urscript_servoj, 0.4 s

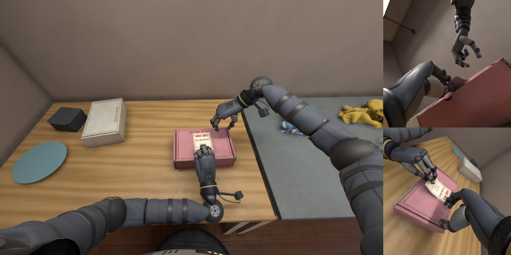R joints 62 32 -63 76 97 -76 -62, 561 -112 130, 0 0 -100, -12 99 0, 37, tips 15 21 124, 24 73 125, 6 73 125, -10 40 66, -21 39 60. L joints 24 7 -88 90 -78 -97 90, 461 -30 102, 89 22 -39, -40 -2 -92, 0, tips 14 -41 124, 23 -52 126, 5 -51 124, -10 -43 56, -22 -42 51. Torso joints 734. Base. Head 3 50. Camera 127 3 641, 64 3 -77, 5 -100 0
servoj([1.0869, 0.5616, -1.0972, 1.3241, 1.6954, -1.3303, -1.0874]) # right
rq_move(156) # right
set_thumb([0.015, 0.021, 0.124]) # right
set_index([0.024, 0.073, 0.125]) # right
set_middle([0.006, 0.073, 0.125]) # right
set_ring([-0.010, 0.040, 0.066]) # right
set_little([-0.021, 0.039, 0.060]) # right
servoj([0.4270, 0.1248, -1.5346, 1.5636, -1.3690, -1.6930, 1.5767]) # left
rq_move(255) # left
set_thumb([0.014, -0.041, 0.124]) # left
set_index([0.023, -0.052, 0.126]) # left
set_middle([0.005, -0.051, 0.124]) # left
set_ring([-0.010, -0.043, 0.056]) # left
set_little([-0.022, -0.042, 0.051]) # left
set_torso([0.734])
set_base([0.000, 0.000, 0.0000])
set_head([0.0525, 0.8742])

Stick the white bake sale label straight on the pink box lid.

servoj([1.0833, 0.4219, -1.1316, 1.3126, 1.6133, -1.2695, -0.9772]) # right
set_thumb([0.015, 0.020, 0.124]) # right
set_ring([-0.010, 0.041, 0.066]) # right
set_little([-0.021, 0.038, 0.059]) # right
servoj([0.4271, 0.1235, -1.5344, 1.5619, -1.3689, -1.6928, 1.5768]) # left
rq_move(254) # left
set_thumb([0.014, -0.053, 0.119]) # left
set_index([0.022, -0.046, 0.123]) # left
set_middle([0.005, -0.042, 0.119]) # left
set_ring([-0.010, -0.042, 0.056]) # left
set_little([-0.021, -0.042, 0.051]) # left
set_base([0.000, 0.000, 0.0004])
